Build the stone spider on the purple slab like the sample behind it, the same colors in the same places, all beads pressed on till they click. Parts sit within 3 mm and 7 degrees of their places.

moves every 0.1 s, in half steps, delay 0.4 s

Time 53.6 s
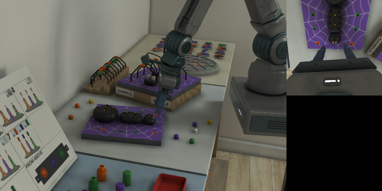C522 R521641569481598499495500600060e573509589

R570530494507468487500
R544534497504480491500
R520530498
R506522499
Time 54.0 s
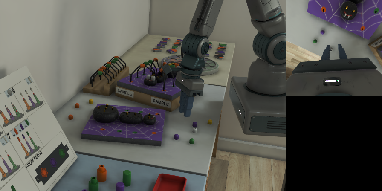C522 R543644567496600499460500591026e576507594

R500512500
R498508501
hold
hold
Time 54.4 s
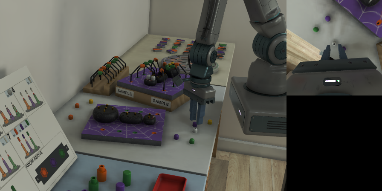C522 R551650566501600501448500586026e572509590

hold
R500510500
R500522500500498500500
R500530500
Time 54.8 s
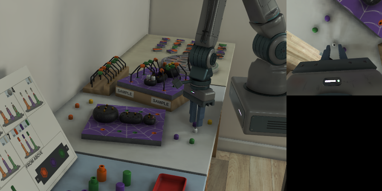C522 R551652566501600501449500586026e571510589

R500528500
R500520500
R498514501
R500506500498500501500
hold
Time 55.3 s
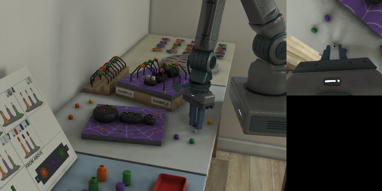C522 R551655566501600501448500585026e568512586

hold
R498500501500500500474
hold
R500500500
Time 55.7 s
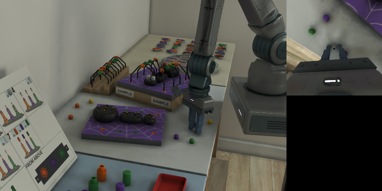C522 R551658566501600500448500585026e566515584

hold
hold
hold
R492482502
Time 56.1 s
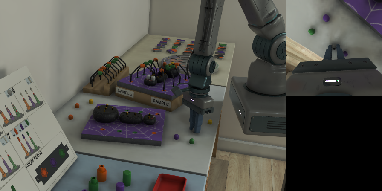C522 R551658566501600500448500585015e566515584

R481464503500498500500
R453452510500494500500
R424452515500492500500
R394452519500490500500e481500574
R382452522500488500500e476508568
R382454522500486500500
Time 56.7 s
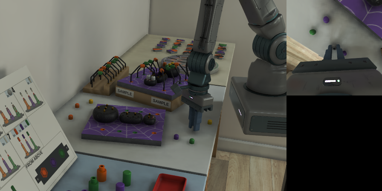C522 R549655567501600500447500585015e568513587

R393460517500488500500
R418480513500492500500
R444502510500494500500
R469516506
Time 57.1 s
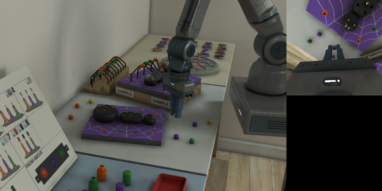C522 R531645570501600500442500581015e565512601

R488518502
R500514500
R502508499
hold
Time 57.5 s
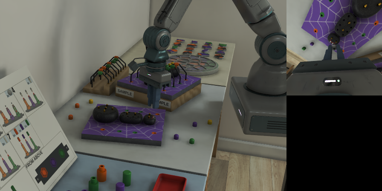C522 R513641573502600500436501577015e559516606

hold
R500500500
hold
hold
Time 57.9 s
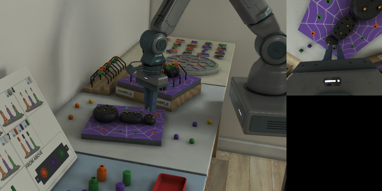C522 R512644573501600500436501577015e557517606

R500504500
R500508500
R500512500
R500512500
R500514500
R500514500
hold
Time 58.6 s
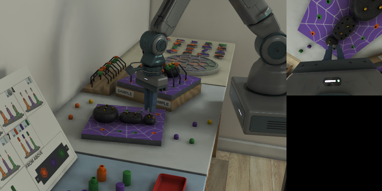C522 R512645573501600500436501577015e557518606

hold
R500502500
hold
hold
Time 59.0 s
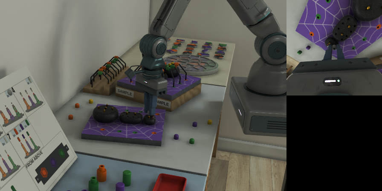C522 R512647573501600500436501577015e555519605

R500500500500500500510
R500500500500500500506
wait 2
R500490500
R500474500
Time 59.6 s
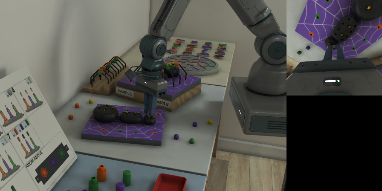C522 R512648573501600500436501577017e555519605

R501470502
R501482502
R501496502501500502479
hold
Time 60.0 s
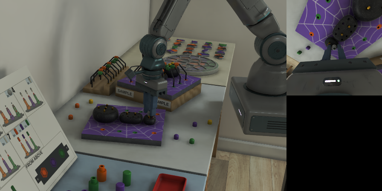C522 R512647573501600500436501577021e555519605

R500500500
hold
R500508500
R500518500
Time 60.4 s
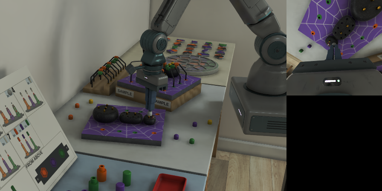C522 R512643573500600500436500577000e558517606

R500528500
R500530500
R500536500
hold
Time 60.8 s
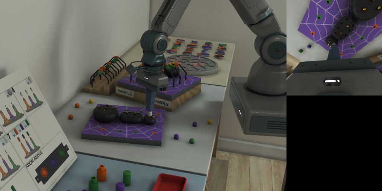C522 R512644573500600500436500577000e558517605

hold
hold
R500516500
R498496501
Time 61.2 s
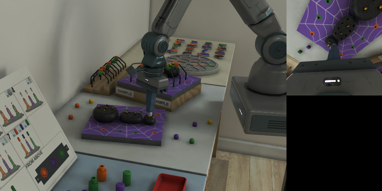C522 R512645573499600500436499577000e556518605

R492480498499500498500
R478468494498500501500
R447470483496500505500
R417484473494500506500
R389494465493502508500
R378498460491502509526
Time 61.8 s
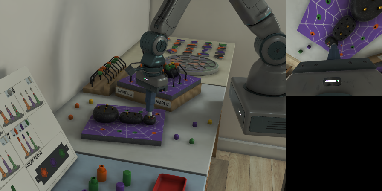C522 R511644573501600500436500577000e557518605

R369498458492500511500
R367498457492500511500
R365500458491500512500
R367500457491502512500
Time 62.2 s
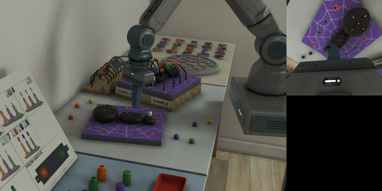C522 R497640568497600497436501577000e553522606

R367500457491502512500
R369504456492502511500
R384520463492500511500
R404538471494500510500
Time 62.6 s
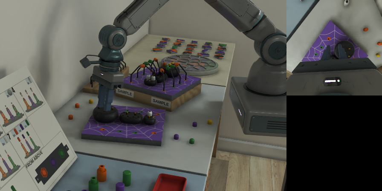C522 R471639559491599491437501577026e541535602

R439548481495500507500
R468548488
R488538495
R496524500
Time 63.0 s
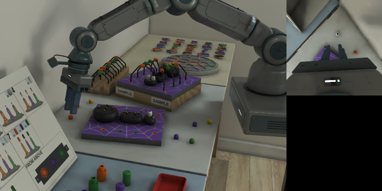C522 R445641551484598486437501578026e530555595

R498514501
hold
R500504500
hold
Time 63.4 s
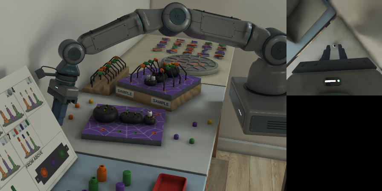C522 R437650548481597484437501578026e526570591

hold
hold
R503510501
R504520503
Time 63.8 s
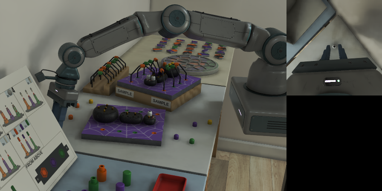C522 R437652548481597484437501578026e526571591

R504528503
R501526502
R501520502501500502500
R500510500
hold
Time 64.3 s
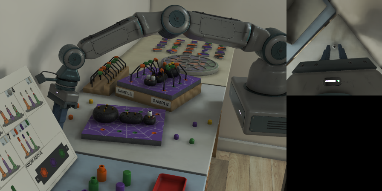C522 R437654548481597484437501578026e526571591

R500500500
R500500500500500500474
hold
R500500500
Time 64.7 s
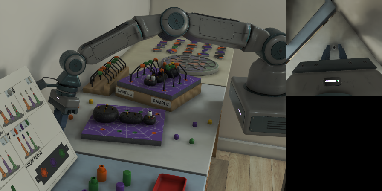C522 R437658548480597484437500578026e525573591

hold
hold
hold
R503482501
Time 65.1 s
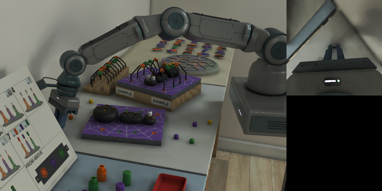C522 R437658548480597484437500578015e525573591

R508460502
R527438508500496500500e514430529
R554434516500490500500
R588442523500486500500
R616456528500482500500
R631474531499480498500
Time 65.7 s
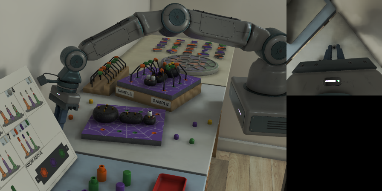C522 R438653549480597484437500578015e526570591

R635484533501478497500
R635488533501478497500
R635488531501478497500
R636488532499478498500
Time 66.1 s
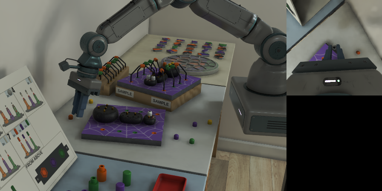C522 R456643553481596482430499571015e533547601

R634490532499478498500
R624492530501480497500
R607496525502482499500
R579510518500488500500
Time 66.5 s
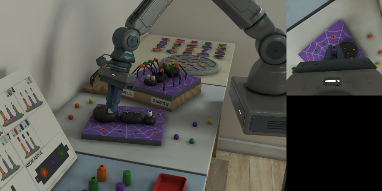C522 R483640560484597480420500560015e546529611

R552522512499492498500
R523526505
R507520501
R502512499
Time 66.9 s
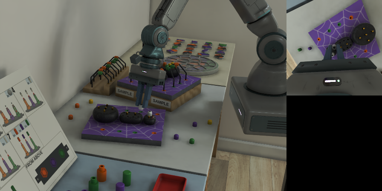C522 R506638566487597478413499549015e558517616

R500508500
hold
hold
hold
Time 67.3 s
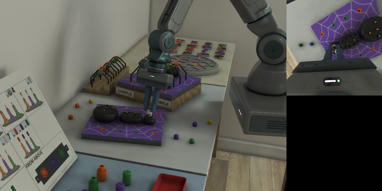C522 R511643567488597477412500547015e559517617

hold
R498504501
R499508503
R501512502
R500512500
R500512500
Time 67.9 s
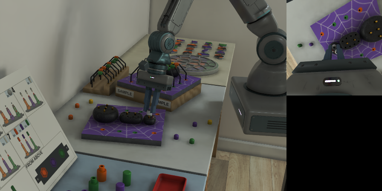C522 R511643567488597477412500547015e558517617

R500514500
hold
hold
hold
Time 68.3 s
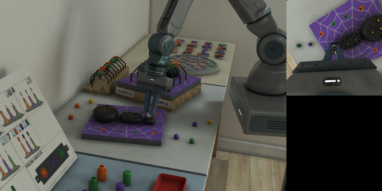C522 R511645567488597477412500547015e557518616

hold
R497502499500500500510
R497502499500500500506
hold
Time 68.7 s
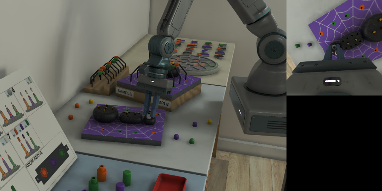C522 R511647567488597477412500547015e556519616

hold
R503496501
R501484502
R500472500504498498500
R500478500525498487500e504496466
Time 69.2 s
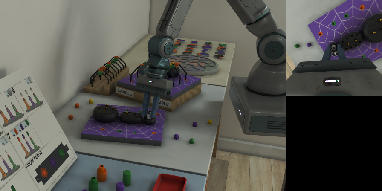C522 R511647567488597477412500547021e556519616

R502494499546500475479e484510429
R501502497541500480500
R500500500
hold
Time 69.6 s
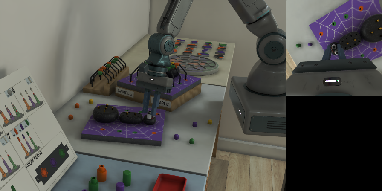C522 R511644567489597478412500547021e558518616

R499500503
R499514498
R500524500
R500530500
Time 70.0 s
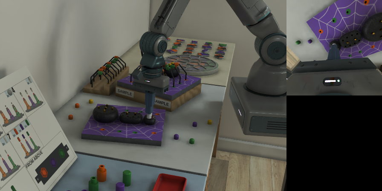C522 R511644567500600500411500546000e555519606

R500534500
R500536500
R500538500
hold
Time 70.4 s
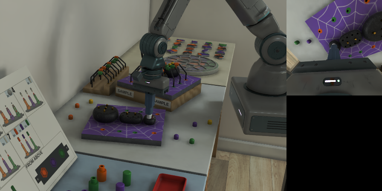C522 R511645567500600500411500546000e554520606

hold
R500516500500502496500
R502496499
R511482494499504498500
R524470485498508501500
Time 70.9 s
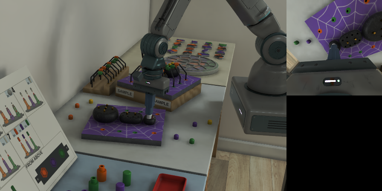C522 R511645567499600500411499546000e554520605

R549478469500516500500
R572498452500524500500
R586514441500530500500
R587522443500530500526
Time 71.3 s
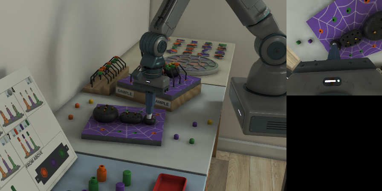C522 R512643567501600500412501548000e555519606

R566534459500524500500
R540542473500514500500
R518538488
R507526496
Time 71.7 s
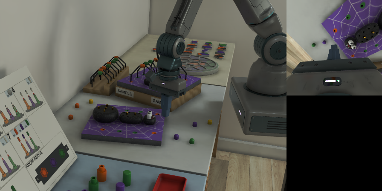C522 R526643557501600500422500562000e562515599

R500514500
R498508501
hold
R500502500
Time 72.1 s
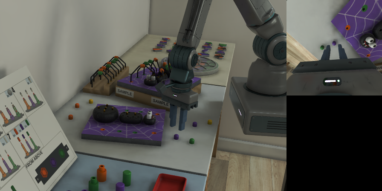C522 R534650553501600500428500569026e562516590

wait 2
R500510500
R500522500500502500500
R500530500
R500530500
